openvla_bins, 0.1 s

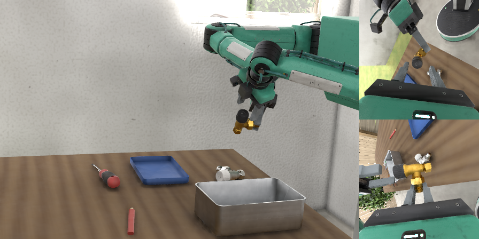R 226 12 1761, -22 82 -53, -13 51 85, 20. L 192 -32 1687, -13 59 79, 50 73 -46, 56. Camera 558, 6 -97 -24

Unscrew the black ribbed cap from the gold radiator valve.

128 128 128 128 128 128 0 126 131 134 128 128 128 129
